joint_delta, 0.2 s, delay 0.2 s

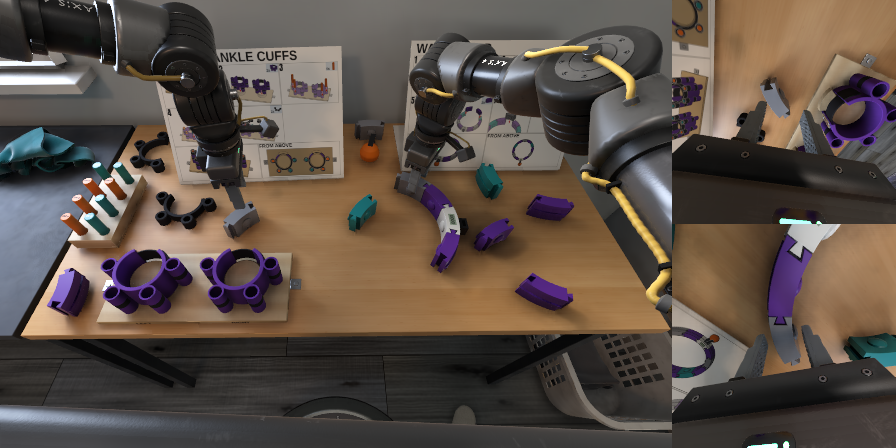R joints 93 5 -124 49 -65 24 80, 664 -172 55, 0 0 -100, -85 52 0, 48. L joints 110 23 -124 99 -61 14 -96, 542 211 129, 0 0 -100, -98 -17 0, 47. Torso joints 685. Head 2 54. Camera 124 3 611, 59 2 -81, 4 -100 0

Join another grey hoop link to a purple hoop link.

R572655510763518428353500
